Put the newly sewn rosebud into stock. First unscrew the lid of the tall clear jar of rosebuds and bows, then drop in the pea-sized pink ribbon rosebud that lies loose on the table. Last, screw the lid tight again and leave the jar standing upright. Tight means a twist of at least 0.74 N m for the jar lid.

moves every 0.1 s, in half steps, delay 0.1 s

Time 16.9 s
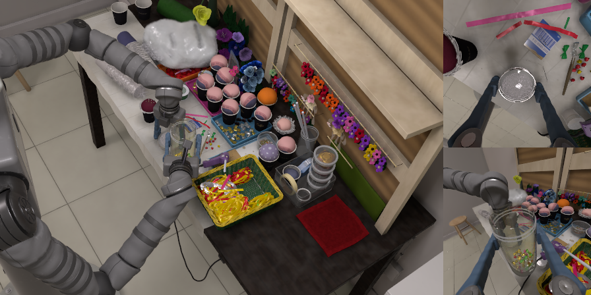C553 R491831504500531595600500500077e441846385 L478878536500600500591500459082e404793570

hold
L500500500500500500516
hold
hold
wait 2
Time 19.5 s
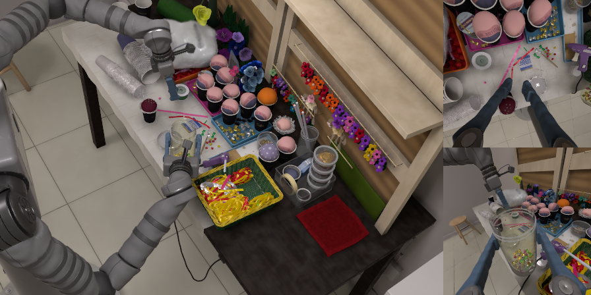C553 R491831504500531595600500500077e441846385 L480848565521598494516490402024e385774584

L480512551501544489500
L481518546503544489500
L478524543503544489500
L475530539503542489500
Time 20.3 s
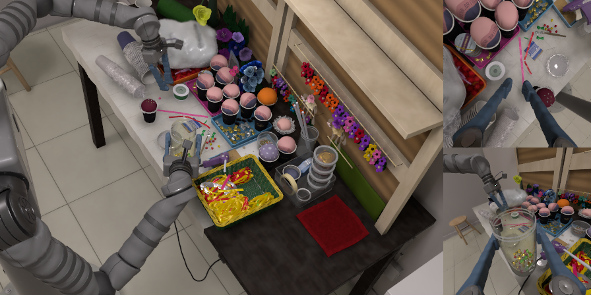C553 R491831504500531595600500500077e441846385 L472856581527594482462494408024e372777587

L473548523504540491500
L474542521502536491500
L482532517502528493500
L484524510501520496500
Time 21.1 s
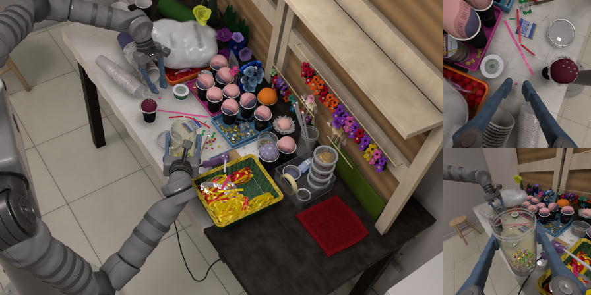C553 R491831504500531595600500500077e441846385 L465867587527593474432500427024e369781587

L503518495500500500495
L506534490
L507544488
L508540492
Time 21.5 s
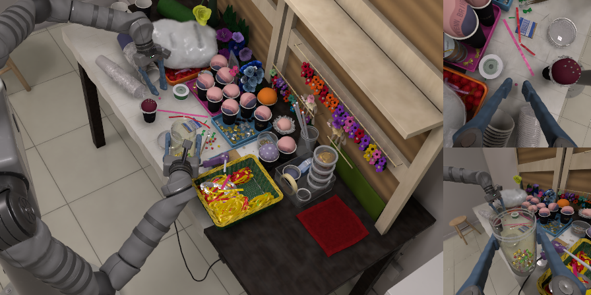C553 R491831504500531595600500500077e441846385 L465870586527593474432499427024e370783586

L505534495
L501524498
L500516500
L500512500
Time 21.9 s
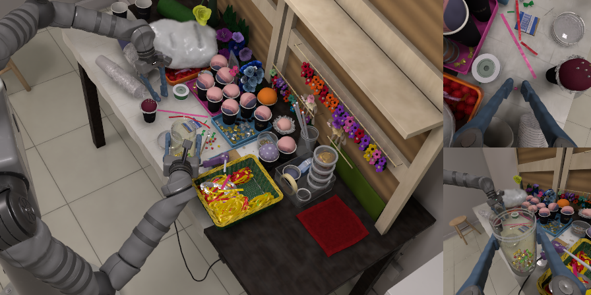C553 R491831504500531595600500500077e441846385 L466876585527593474432499427019e372786585

hold
L500504500
L500504500502500500489
hold
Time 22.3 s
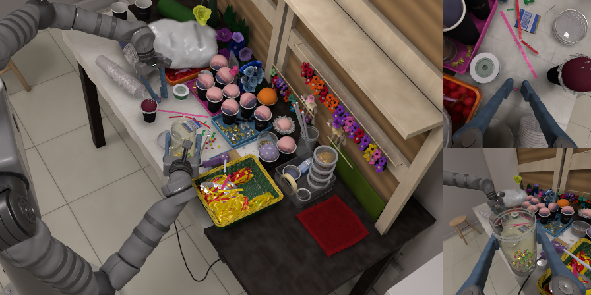C553 R491831504500531595600500500077e441846385 L466878585527593474432500427019e373787585

L500502500500500500500
hold
hold
L500500500500500500497
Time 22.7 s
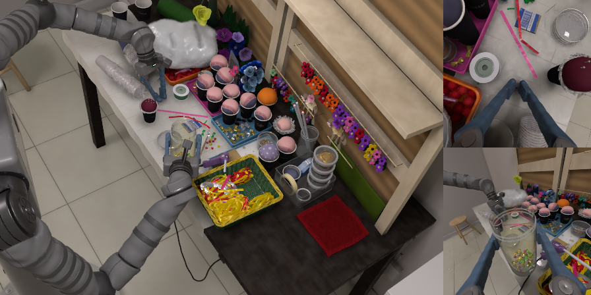C553 R491831504500531595600500500077e441846385 L466878585527593474432500427007e373787585

hold
hold
hold
L500492500
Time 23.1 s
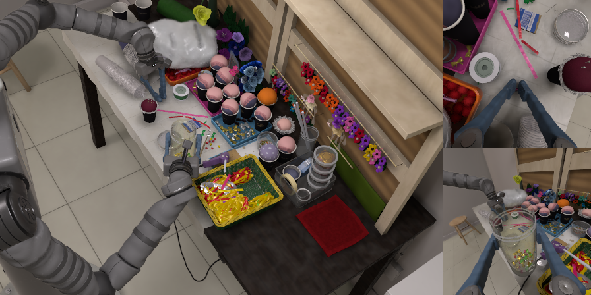C553 R491831504500531595600500500077e441846385 L466878585527593474432500427005e373787585

L500482500
L500462500500496498500
L502442500500492498500
L502416493500488498500
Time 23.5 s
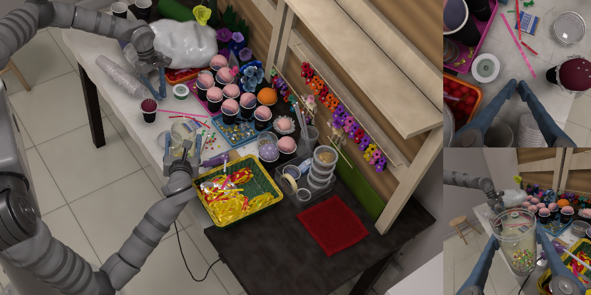C553 R491831504500531595600500500077e441846385 L466875585528593475432500426005e372785586

L506394484500484500500
L512384466500482500500
L518384448498480499500
L521394430498480499500
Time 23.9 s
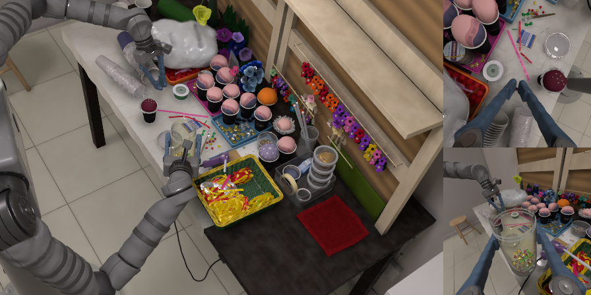C553 R491831504500531595600500500077e441846385 L467858582531592478439501421005e367778588

L526404415498480499500
L529414406498482500500e519468501
L532418401498482499500
L532420399500482498500
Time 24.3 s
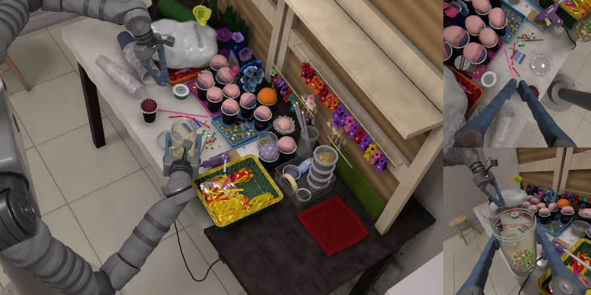C553 R491831504500531595600500500077e441846385 L472840568534592481450501414005e367772589

L531420397500482498500
L532420399498482499500
L532420399498482499500
L532422399498482500500
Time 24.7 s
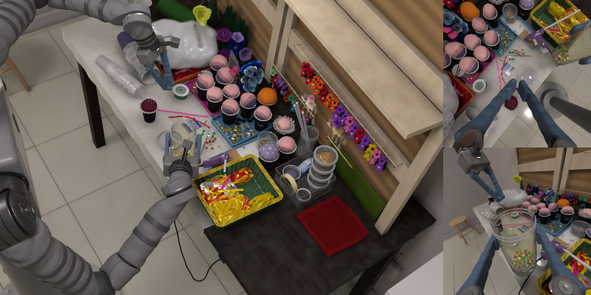C553 R491831504500531595600500500077e441846385 L477825550537592485460501408005e374768588

L531422397500482500500
L532430393500482498500
L533438388498480499500
L536454383498480499500
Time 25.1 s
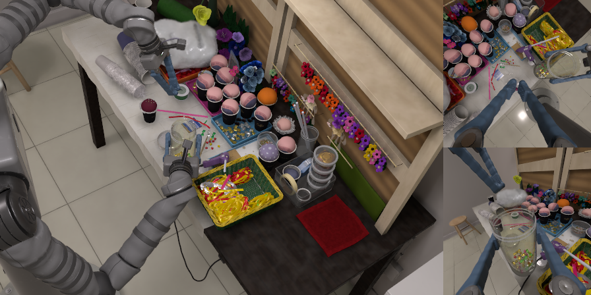C553 R491831504500531595600500500077e441846385 L483812531539591489471501404005e388762584

L537470379498482499500
L536490383500482498500
L531508397500484498500
L524534424500488498500
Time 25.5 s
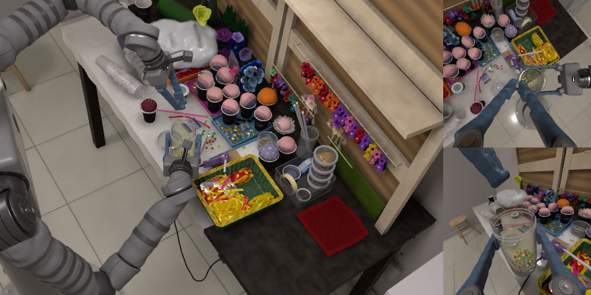C553 R491831504500531595600500500077e441846385 L489805510541591493483500402005e405758575

L515554453
L507560480
L502550493
L500530500
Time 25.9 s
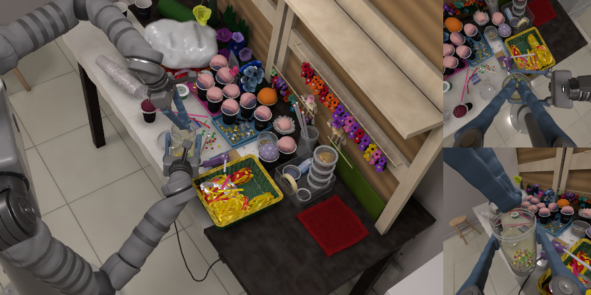C553 R491831504500531595600500500077e441846385 L492813500542591495488500401005e414761568

L498514500
hold
hold
hold
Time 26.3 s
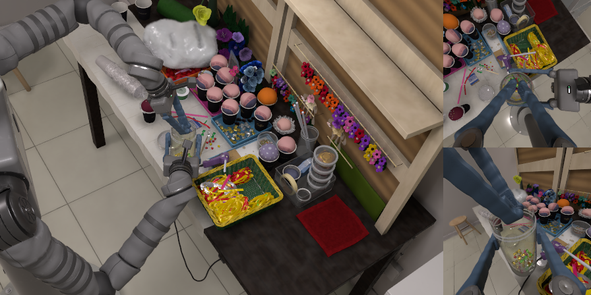C553 R491831504500531595600500500077e441846385 L492817499542591495488500401005e414764568

L500500500500500500512
hold
hold
hold
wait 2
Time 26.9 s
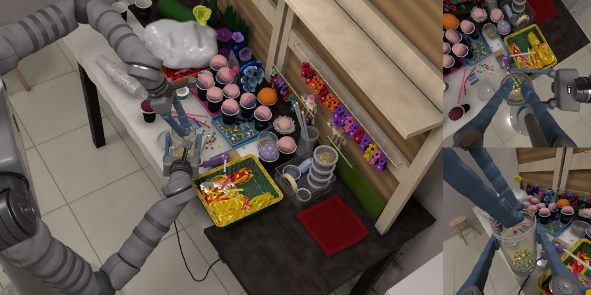C553 R491831504500531595600500500077e441846385 L492817499542591495488500401018e414764568

L500496500
L500476500
L499454504500498500500
L493440520499492502500
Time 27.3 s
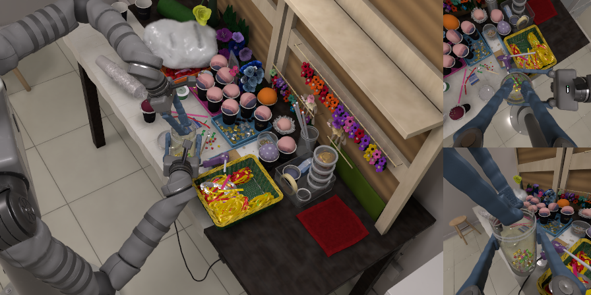C553 R491831504500531595600500500077e441846385 L492815499542591495488500401018e414763568

L484440543497484505500
L473460573494474510500
L466482593493464512500
L461500605491460515500
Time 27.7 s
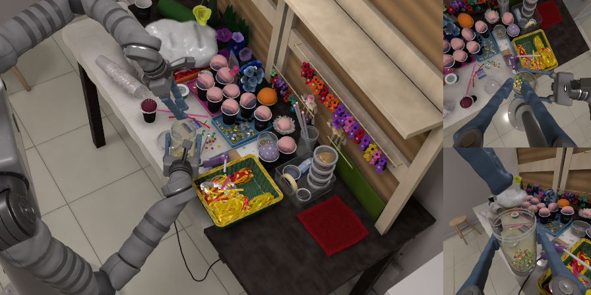C553 R491831504500531595600500500077e441846385 L489806508539592497499498400018e410757571

L460508607493458514500
L461516599493458514500
L465528589493458514540
L473546571493458514540
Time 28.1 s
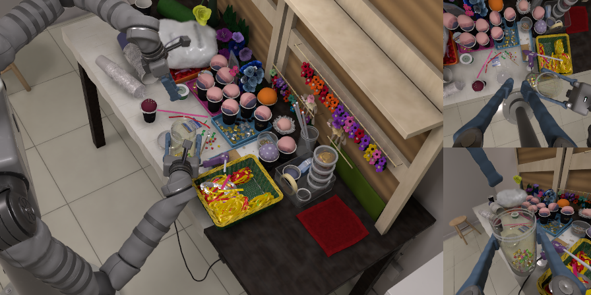C553 R491831504500531595600500500077e441846385 L482807527532595502525494403018e399757578

L479562555493458514540
L486582533493458514540
L490598519493458514540
L495610505493460514540
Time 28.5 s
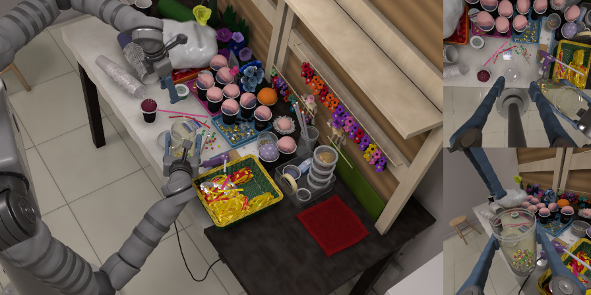C553 R491831504500531595600500500077e441846385 L479819536522597504550493414058e395762580

L497614503493460514540
L498616500493458514533
L498616500493458512500
L498616499493458512500
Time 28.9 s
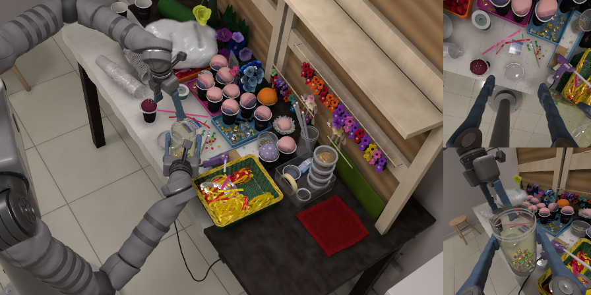C553 R491831504500531595600500500077e441846385 L478840537512599504571495430102e399772578

L498612499493460512500
L498602499493464512500
L498588499494468510500
L498568500496476507500
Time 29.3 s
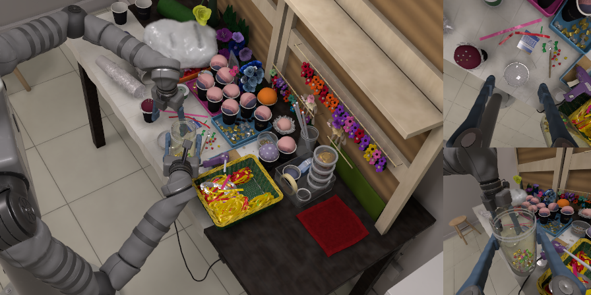C553 R491831504500531595600500500077e441846385 L478859536503600502586498449102e402783574

L500548498497482505500
L500528500
hold
hold
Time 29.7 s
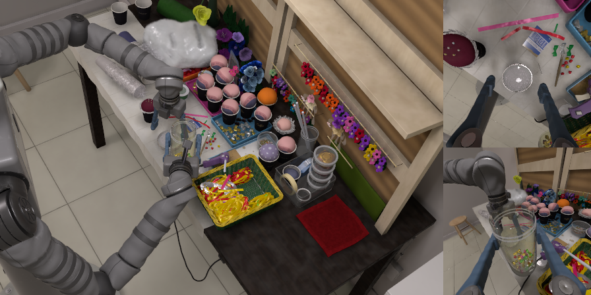C553 R491831504500531595600500500077e441846385 L477868536499600500591501459102e403789571

hold
hold
L502516500
L502532500
L502544500
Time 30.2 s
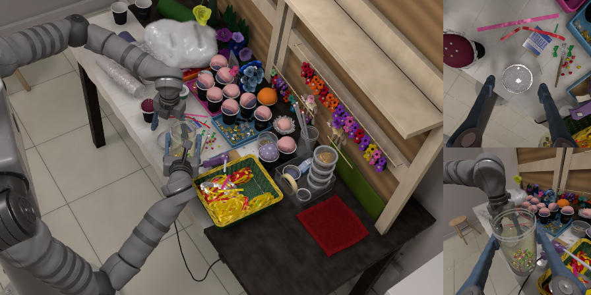C553 R491831504500531595600500500077e441846385 L478869536500600500591500459102e403790571

L500544500
L500536500
L500530500
L500518500
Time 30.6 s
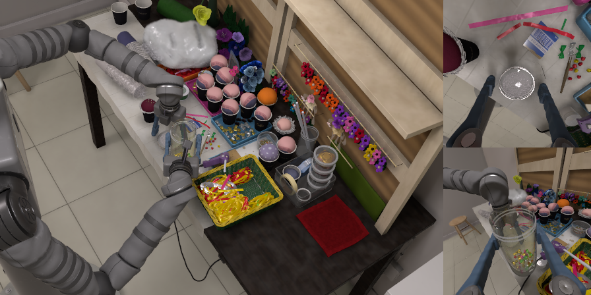C553 R491831504500531595600500500077e441846385 L478876536499600500591501458102e403794570

hold
hold
L500500500500500500474
hold
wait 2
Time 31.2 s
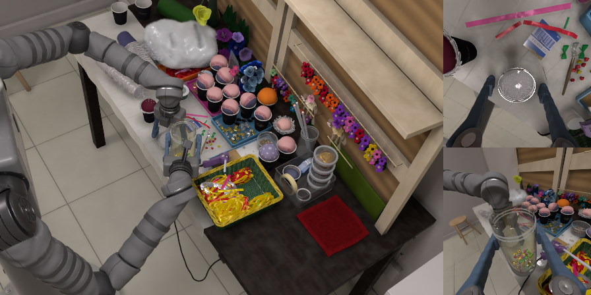C553 R491831504500531595600500500077e441846385 L478878536500600500591500458102e403795569

hold
hold
hold
hold
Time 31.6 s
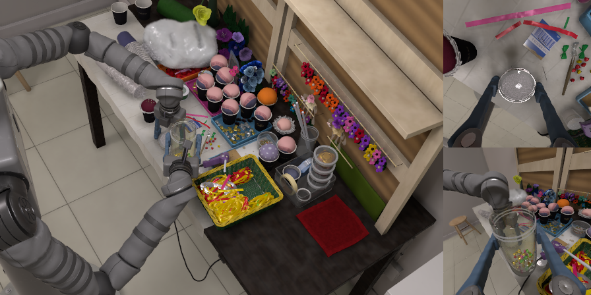C553 R491831504500531595600500500077e441846385 L478878536500600500591500458082e403795569

L500496500500500500492
L500474500500496500500
L500448500500492500500
L500414500500478500500
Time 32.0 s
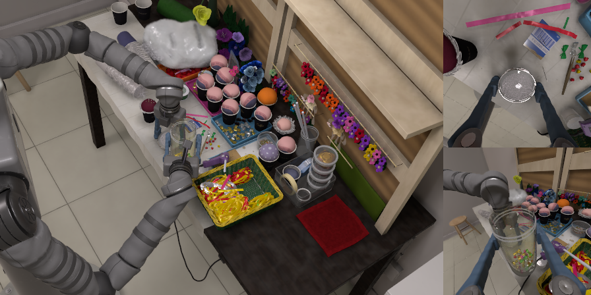C553 R491831504500531595600500500077e441846385 L478877536500600500591500459082e403794569

L500392500500466500500
L500374500500458500500
L500368500500456500500
L500368500499454502500
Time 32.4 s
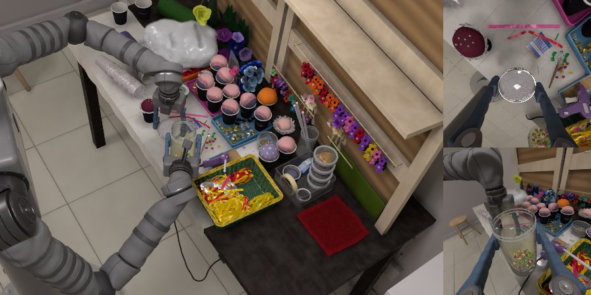C553 R491831504500531595600500500077e441846385 L478859536501600500597499476082e403786573

L500368500499454502500
L500368500499454502500
L500368498500454500500
L501370496500454500500
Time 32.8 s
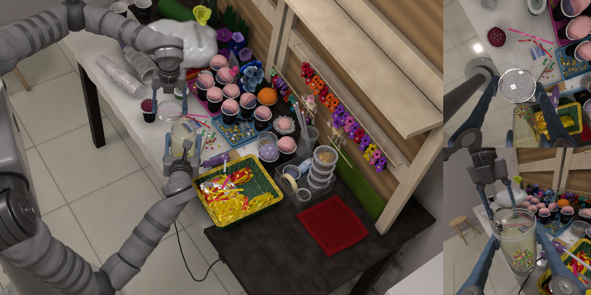C553 R491831504500531595600500500077e441846385 L478835536500600500600500504082e404775575

L503378489500454502500
L511398470500454502500
L518422450500454502500
L528450423500454500500
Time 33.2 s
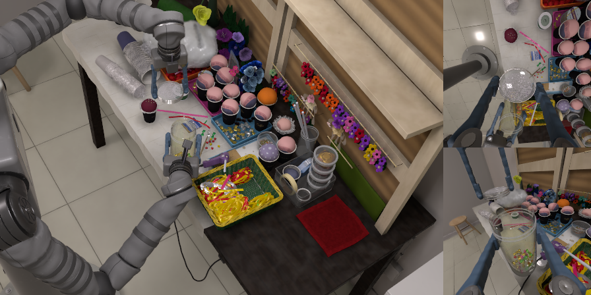C553 R491831504500531595600500500077e441846385 L478813534500600500594500533082e407764574

L537472402500456500500
L541488386500456500500
L544498381500456500500e574500427
L539508393500460498500e563504432
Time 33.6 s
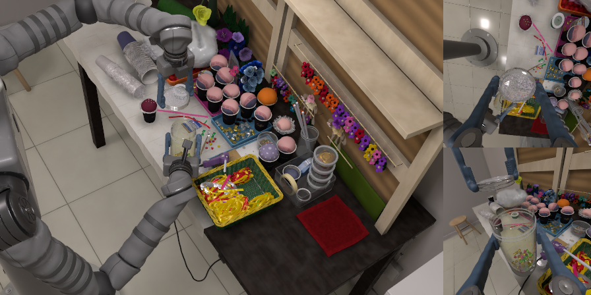C553 R491831504500531595600500500077e441846385 L484806518500600501581500558082e418762564

L531516412500468498500
L520526441
L512528466498492499500
L507522486
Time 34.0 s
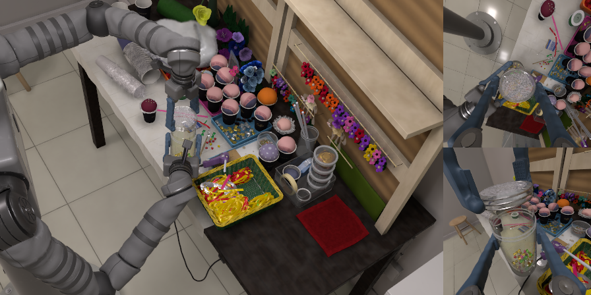C553 R491831504500531595600500500077e441846385 L490809502500600501568500574082e428763553

hold
hold
hold
hold
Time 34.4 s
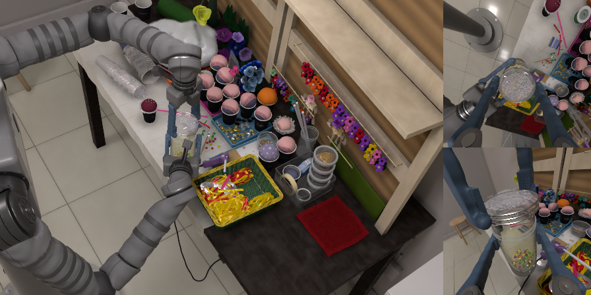C553 R491831504500531595600500500077e441846385 L491811500500600500567500574082e429765552

L498506499
L498512499
L498516499
L498516500
L500516500
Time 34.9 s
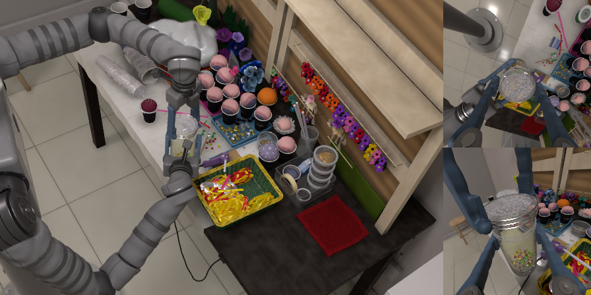C553 R491831504500531595600500500077e441846385 L491813500500600500567500574082e428766553

L500514500
L500514500
L500510500
L500508500
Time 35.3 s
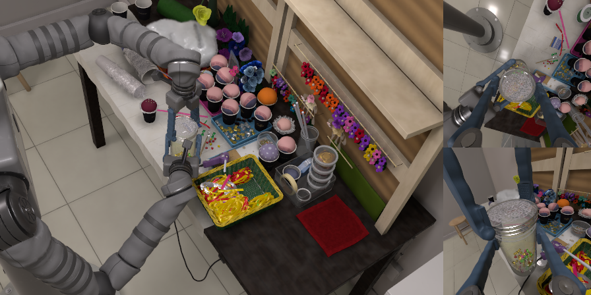C553 R491831504500531595600500500077e441846385 L491816500501600500567500574082e428768553

hold
hold
hold
L500504500500518502500
L500504500500538502500
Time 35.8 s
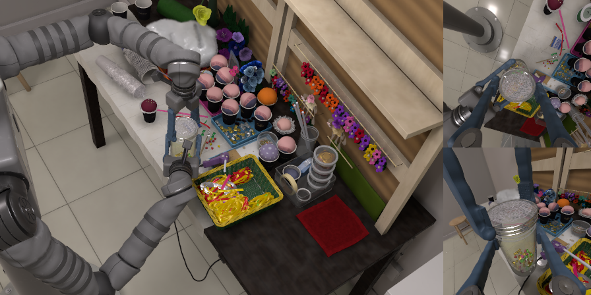C553 R491832504500531595600500500077e441846385 L491816500501600500567500574082e428769553

L500504500500566502500
L498504500500590500500
L498504500500612500500
L498504500500624500500
